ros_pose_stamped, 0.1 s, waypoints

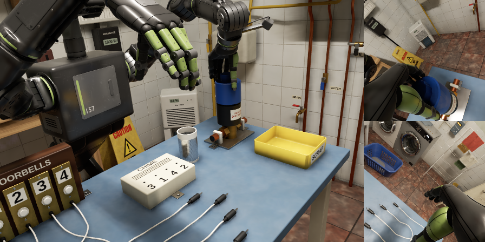R 577 -203 322, 0 0 -100, 100 0 0, 96, tips 15 -12 123, 21 106 124, 4 106 125, -13 107 122, -28 104 102. L 463 219 193, 0 0 -100, 71 -70 0, 82, tips 18 -4 127, 22 -100 125, 4 -101 125, -13 -95 122, -28 -93 108. Base. Camera 888 -552 430, -58 72 -38, 80 60 -9
right_pose: {position: {x: 0.5770, y: -0.2029, z: 0.3222}, orientation: {x: -0.707, y: -0.707, z: 0.001, w: 0.001}}
right_gripper: {position: 0.0960}
right_thumb: {thumb_x: 0.0150, thumb_y: -0.0120, thumb_z: 0.1231}
right_index: {index_x: 0.0211, index_y: 0.1057, index_z: 0.1242}
right_middle: {middle_x: 0.0040, middle_y: 0.1063, middle_z: 0.1253}
right_ring: {ring_x: -0.0125, ring_y: 0.1067, ring_z: 0.1216}
right_little: {little_x: -0.0281, little_y: 0.1044, little_z: 0.1022}
left_pose: {position: {x: 0.4632, y: 0.2189, z: 0.1928}, orientation: {x: 0.922, y: 0.388, z: 0.001, w: 0.001}}
left_gripper: {position: 0.0821}
left_thumb: {thumb_x: 0.0180, thumb_y: -0.0036, thumb_z: 0.1270}
left_index: {index_x: 0.0219, index_y: -0.1002, index_z: 0.1247}
left_middle: {middle_x: 0.0040, middle_y: -0.1012, middle_z: 0.1249}
left_ring: {ring_x: -0.0130, ring_y: -0.0955, ring_z: 0.1217}
left_little: {little_x: -0.0279, little_y: -0.0930, little_z: 0.1079}
base: {forward: 0.0000, left: 0.0000, turn_left: 0.000}

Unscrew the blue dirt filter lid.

right_pose: {position: {x: 0.5770, y: -0.2034, z: 0.3223}, orientation: {x: -0.707, y: -0.707, z: 0.001, w: 0.001}}
left_pose: {position: {x: 0.4614, y: 0.2204, z: 0.1923}, orientation: {x: 0.921, y: 0.389, z: -0.001, w: -0.002}}
left_gripper: {position: 0.0733}
left_thumb: {thumb_x: 0.0160, thumb_y: -0.0075, thumb_z: 0.1277}
left_index: {index_x: 0.0220, index_y: -0.1060, index_z: 0.1237}
left_middle: {middle_x: 0.0040, middle_y: -0.1054, middle_z: 0.1249}
left_ring: {ring_x: -0.0130, ring_y: -0.1015, ring_z: 0.1217}
left_little: {little_x: -0.0278, little_y: -0.0983, little_z: 0.1053}
